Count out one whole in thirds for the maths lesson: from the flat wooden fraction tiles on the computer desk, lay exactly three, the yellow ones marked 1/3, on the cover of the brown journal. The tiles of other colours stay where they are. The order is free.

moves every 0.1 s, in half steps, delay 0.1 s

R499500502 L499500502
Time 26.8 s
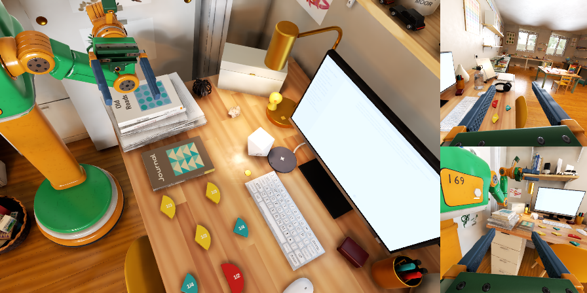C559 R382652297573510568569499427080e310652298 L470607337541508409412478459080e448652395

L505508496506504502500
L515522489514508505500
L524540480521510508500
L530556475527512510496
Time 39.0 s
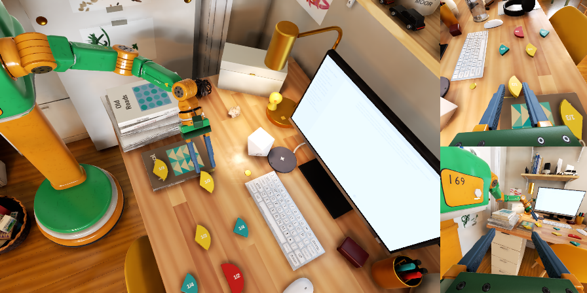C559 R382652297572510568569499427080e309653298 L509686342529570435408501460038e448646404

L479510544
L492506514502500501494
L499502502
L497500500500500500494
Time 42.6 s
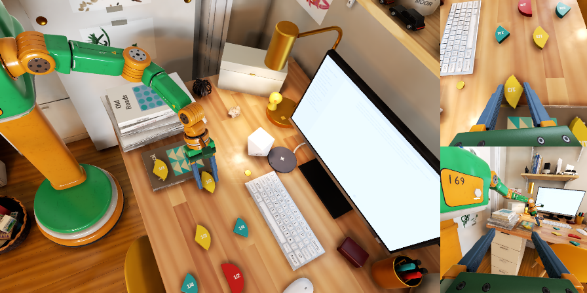C559 R382652297573510568568499427080e309653298 L512698333524585453412499453043e458637393

hold
L497498500500500500500
hold
hold
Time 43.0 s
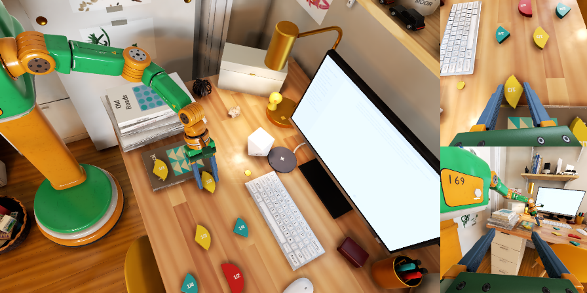C559 R382652297573510568569499427080e309653298 L512698333524585453412499453043e458638393

L496494502500500500504
L495476507498500499500
L492458511497500498500
L482460519494502498500e492482536
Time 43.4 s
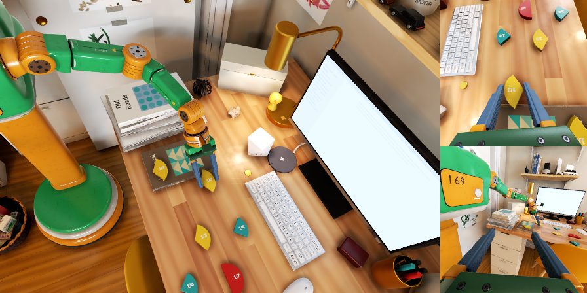C559 R382652297573510568569499427080e309653298 L512695334525584452412500453043e458636394

L478470528491502496500e473516545
L479474537489500495500
L479478544487500494500
L473490555486500492500
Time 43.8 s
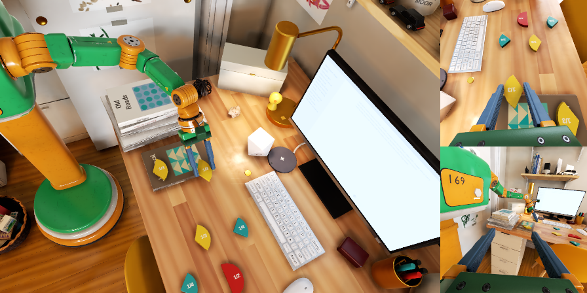C559 R382652297572510568569499427080e309652298 L508688340528580447412500453043e453637403

L472504564484500491500
L476516554487500494500
L483522537492500497500
L492516519
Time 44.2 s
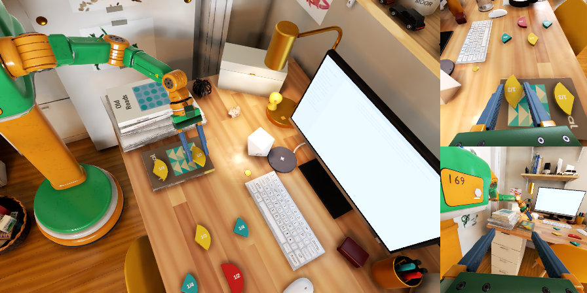C559 R382652297572510568569499427080e310652298 L504689352533572438412500453043e440645413

hold
hold
hold
L498512503
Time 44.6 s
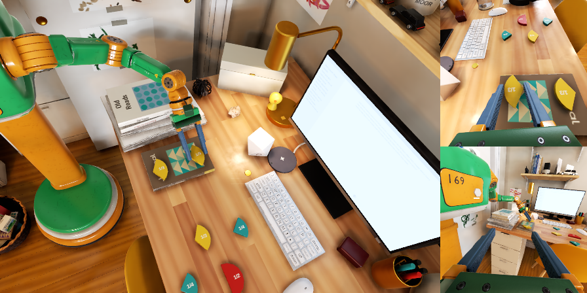C559 R382652297573510568569499427080e310652298 L504690353533571438412500453043e438646413

L498526506
L499526504
L500516503500498500500
L499508502
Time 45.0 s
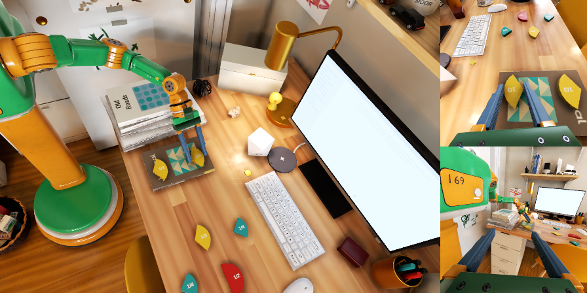C559 R382652297573510568568499427080e310652298 L504695354533571438412500453043e438648413

hold
hold
hold
L497502500500500500515
L497500500
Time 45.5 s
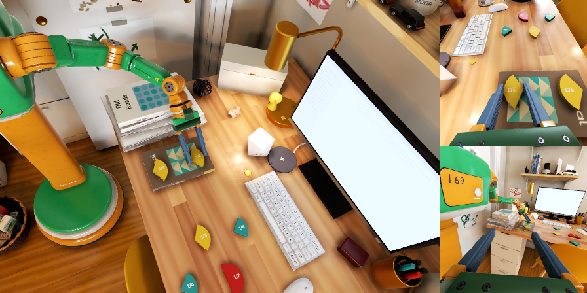C559 R382652297573510568568499427080e310652298 L504695354533571438412500452043e438648412

L499498502
hold
L497484498
L499460492
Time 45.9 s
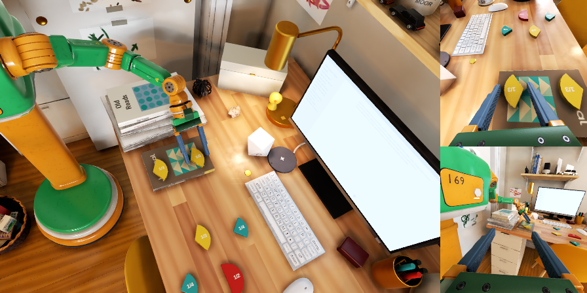C559 R382652297573510568569499427080e310652298 L504695354533571438412500452058e438649412

L501446471
L503444441498498499500
L503454416497494498506
L504468405497492498500
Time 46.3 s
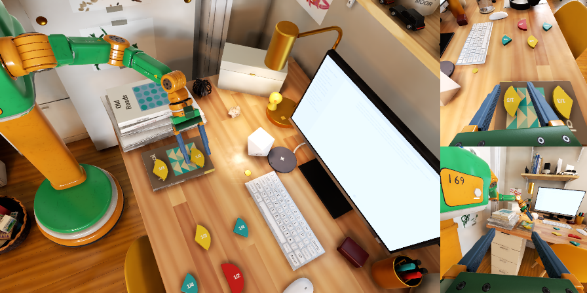C559 R382652297573510568569499427080e310652298 L504686348534571438412500452058e442645412

L503482399497490498500
L503492399497490498500
L503500406497490498500
L503504419497490498500
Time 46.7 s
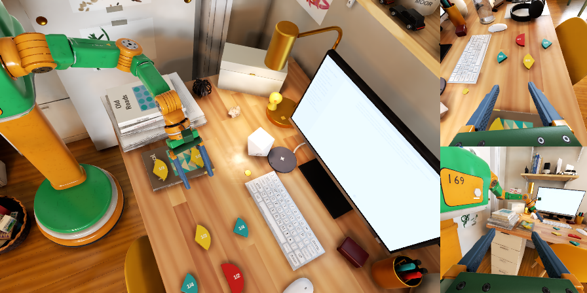C559 R382652297573510568568499427080e309652298 L505682326539571441416500445064e452640403

L505508427497492498500
L505516427497492498500
L501522422497492498500
L498526430
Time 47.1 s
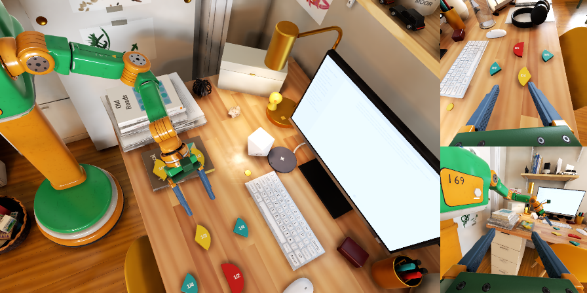C559 R382652297573510568568499427080e309652298 L507685309544570444421501439064e458641388

L497526449498498499500
L495516472498498499500
hold
hold
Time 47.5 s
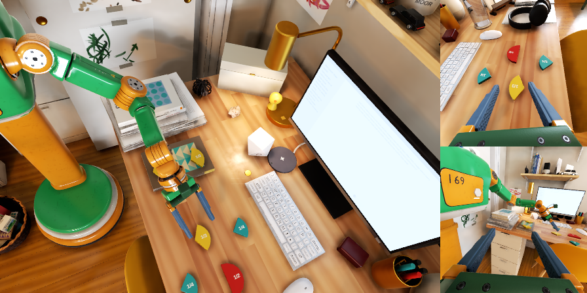C559 R382652297573510568568499427080e309652298 L507689297546570445423500436064e456648376

hold
L502520494500502500500
L504538488
L504538488498502499500
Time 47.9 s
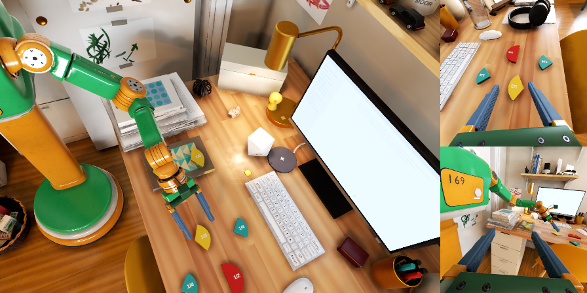C559 R382652297573510568568499427080e309652298 L507691297546569444423500437064e455649375

L504532491
L502522494500502500500
L502514497500500500475
L501506498500500500500
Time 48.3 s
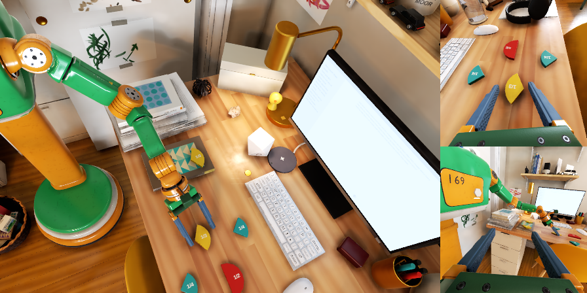C559 R382652297573510568568499427080e309652298 L509698294545569443422500438064e454651371

L501500498
hold
hold
L497498500500500500495
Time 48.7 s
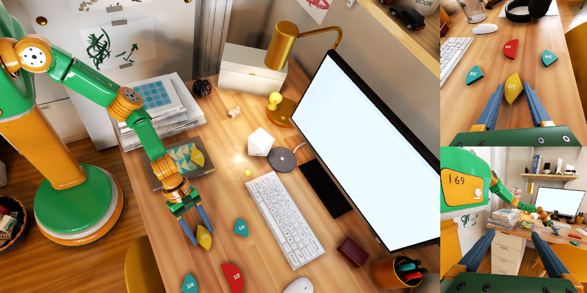C559 R382652297573510568569499427080e309652298 L509699293545569443422500438043e453651369

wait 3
L494476508500500500504
L491454516500498500500
L488452531500488500500
L484458543498478499500
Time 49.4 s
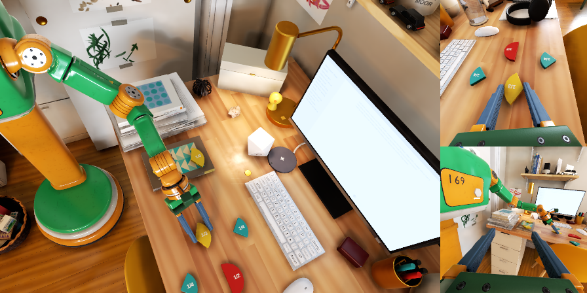C559 R382652297573510568569499427080e309652298 L509695295545569444422500437043e454650373

L481468551498470499500
L482478553500466500500
L483486554500466500500
L482488556500464500500
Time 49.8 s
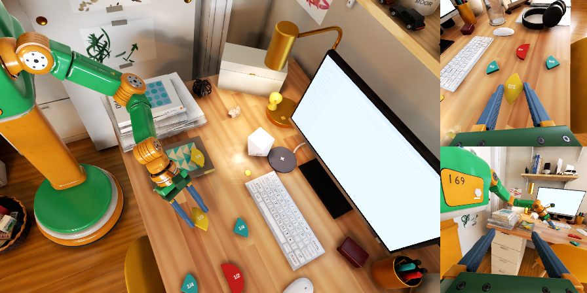C559 R382652297572510568569499427080e309652298 L505688305556569454436500423043e454650381

L481490558500464500500
L481492558500464500500
L481496558500462500500
L482498561500462500500
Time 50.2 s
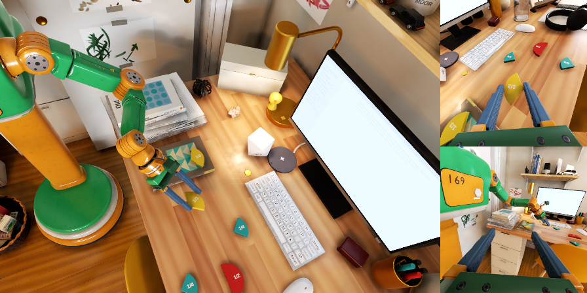C559 R382652297572510568569499427080e309652298 L502686317566569469458500409043e454650386

L480500562500464500500
L480502562500464500500
L482504561500462500500
L480506559502462501500
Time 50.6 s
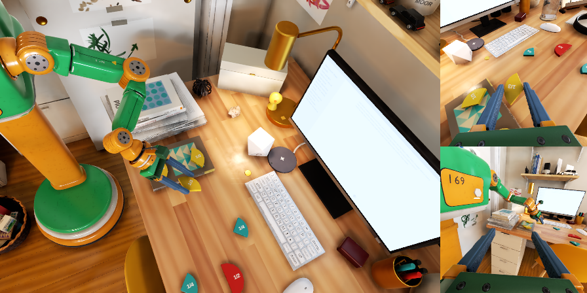C559 R382652297573510568569499427080e309652298 L498686330572568487484499401043e457642389

L479508557502466501500
L480512552502470501500
L483514544500476500500
L486514534500484500500e503494502
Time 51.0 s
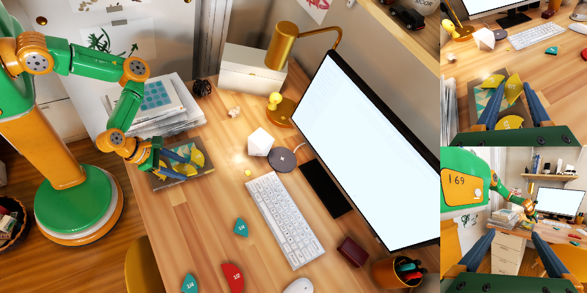C559 R382652297573510568569499427080e309652298 L494688341572569505508500400043e457642389

L492508519e506490499
L497502508
hold
hold
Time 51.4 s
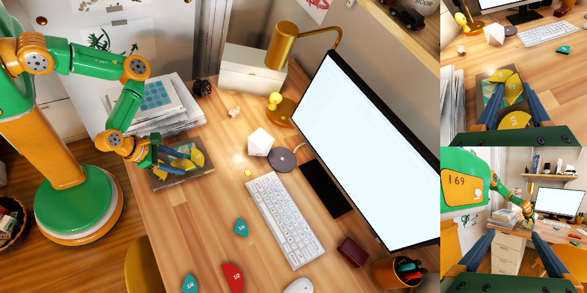C559 R382652297573510568569499427080e309653298 L492690346572569511515500401043e458641389

L499510504500498500500
L499522509e501498498
L499526509
L498520503
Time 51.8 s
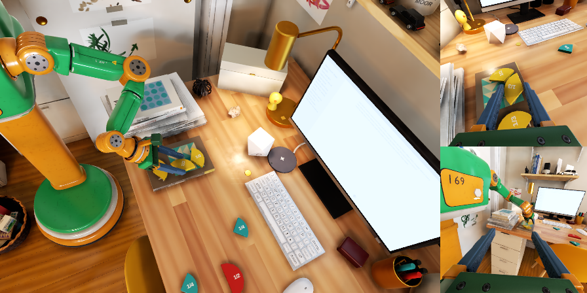C559 R382652297573510568568499427080e309652298 L492692346572569512516500401043e458641389

L499516502
L499510502
L499504502
hold
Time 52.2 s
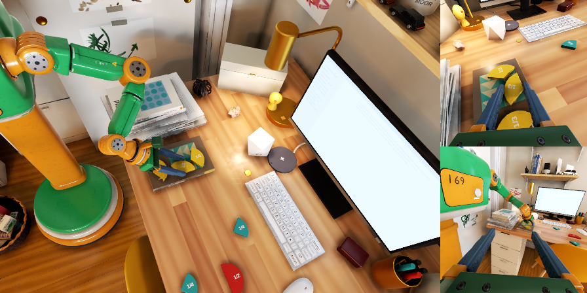C559 R382652297573510568568499427080e309652298 L492696347572569512516500401043e458641389

hold
hold
L497500500500500500515
hold
hold
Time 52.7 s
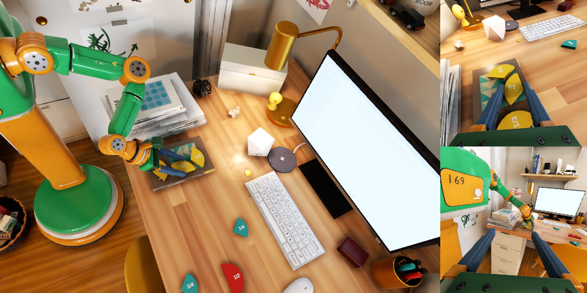C559 R382652297573510568569499427080e309652298 L492696347572569512516500401044e458641389

L499498502
L499494502
L499470504
L501442508500500500510
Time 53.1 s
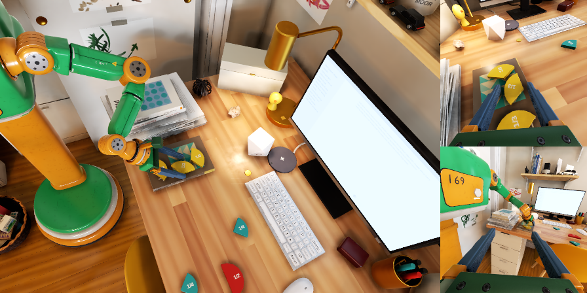C559 R382652297573510568569499427080e309652298 L492696347571569512516500401058e458641389

L507422517
L511414525500500500513
L515426528
L511446525
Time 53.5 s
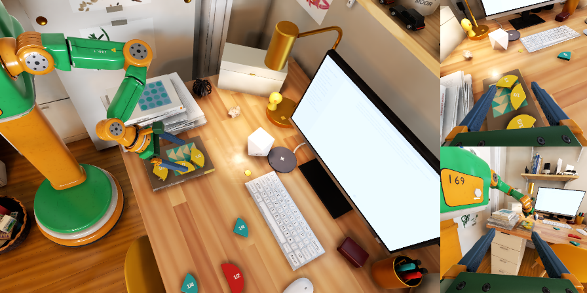C559 R382652297573510568569499427080e309652298 L494681350571569511515500401080e461628392

L507470515
hold
L500498503
hold
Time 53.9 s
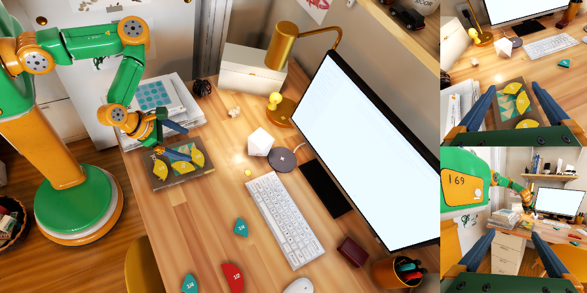C559 R382652297573510568569499427080e309652298 L496674353571569511515500401080e461616394

hold
hold
hold
hold
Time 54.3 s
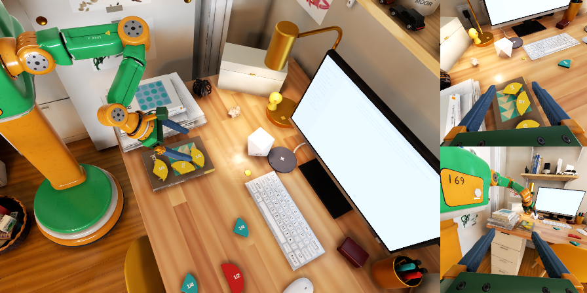C559 R382652297573510568569499427080e309652298 L496674353571569511515501401080e461616394

hold
hold
hold
hold
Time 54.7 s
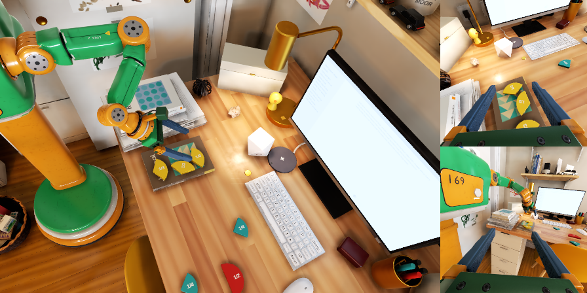C559 R382652297573510568569499427080e309652298 L496674353571569511515501401080e461616394

done
